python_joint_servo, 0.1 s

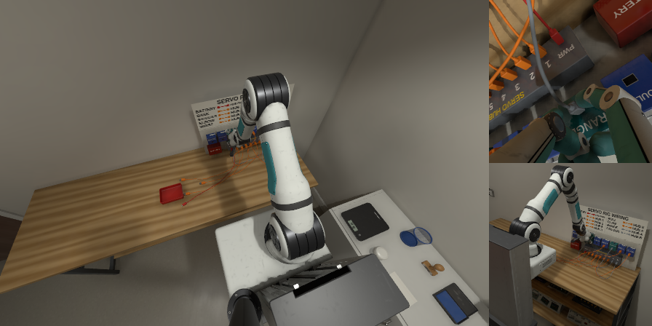R joints 2 45 110 -3 -16 2, 712 -13 162, 66 0 -75, 75 0 66, 36, tips 0 28 100, 17 -1 147, 16 20 108, -15 19 106, -18 -1 146. Torso joints 875. Camera 11 164 950, 53 -19 -83, -33 -95 0
arm.servo_j([0.027, 0.793, 1.913, -0.059, -0.285, 0.036])
arm.gripper.move(0.036)
arm.move_thumb(0.000, 0.028, 0.100)
arm.move_index(0.017, -0.001, 0.147)
arm.move_middle(0.016, 0.020, 0.108)
arm.move_ring(-0.015, 0.019, 0.106)
arm.move_little(-0.018, -0.001, 0.146)
torso.move(0.875)

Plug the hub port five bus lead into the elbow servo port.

arm.move_index(0.017, -0.005, 0.147)
arm.move_middle(0.016, 0.021, 0.107)
arm.move_ring(-0.015, 0.019, 0.107)
arm.move_little(-0.018, -0.004, 0.146)
